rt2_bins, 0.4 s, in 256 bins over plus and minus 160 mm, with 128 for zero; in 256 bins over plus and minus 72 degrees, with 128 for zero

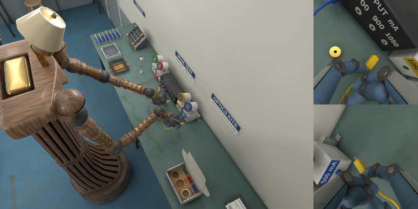R 772 -225 85, 58 -15 -80, -77 20 -60, 0, tips 0 19 152, 11 0 176, 0 -24 109, -10 0 175. L 779 45 57, 55 5 -84, 84 5 55, 0, tips 0 -19 149, 10 0 175, 0 24 108, -10 -1 175. Base. Camera 207 -1045 1688, 24 54 -80, 90 -43 -2

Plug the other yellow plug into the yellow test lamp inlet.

0 128 128 128 128 128 128 255 128 128 128 128 128 128 128 128 128 128 128 128 131 128 123 128 130 125 255 128 128 128 128 128 128 128 128 128 128 128 128 128 128 128
